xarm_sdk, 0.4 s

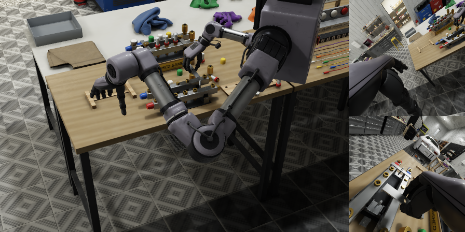R 474 -375 133, 3 2 -100, 72 70 4, 17, tips 15 30 124, 22 62 125, 5 62 125, -12 42 56, -28 39 51. L 480 400 458, 0 0 -100, -82 57 0, 96, tips 15 12 123, 26 -105 124, 5 -106 125, -16 -106 122, -40 -102 103. Base. Camera -134 1454 1335, 28 -74 -61, -93 -36 -1
right.set_servo_cartesian([474.4, -375.4, 133.0, 177.9, 0.4, 134.2])
right.set_gripper_position(150)
right.move_thumb(15.1, 29.9, 123.8)
right.move_index(21.8, 62.1, 125.3)
right.move_middle(5.0, 61.7, 124.9)
right.move_ring(-11.7, 42.2, 55.7)
right.move_little(-27.5, 39.2, 51.2)
left.set_servo_cartesian([480.2, 400.0, 458.2, -180.0, -0.2, -125.0])
left.set_gripper_position(850)
left.move_thumb(15.0, 12.0, 123.1)
left.move_index(25.9, -105.4, 124.4)
left.move_middle(5.0, -106.2, 125.3)
left.move_ring(-16.1, -106.3, 121.7)
left.move_little(-39.7, -102.0, 103.2)
base.move(0.0, 0.0, 0.0)

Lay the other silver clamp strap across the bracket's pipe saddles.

right.set_servo_cartesian([454.5, -366.0, 128.9, 177.9, 0.3, 135.1])
right.set_gripper_position(22)
right.move_thumb(17.0, 45.6, 118.8)
right.move_index(20.8, 53.2, 122.4)
right.move_middle(5.0, 54.6, 121.5)
right.move_ring(-11.6, 42.2, 55.7)
right.move_little(-27.2, 38.9, 52.0)
left.set_servo_cartesian([480.1, 399.9, 458.1, -180.0, -0.2, -125.0])
left.move_thumb(15.0, 11.9, 123.1)
base.move(-0.4, 0.0, 0.0)
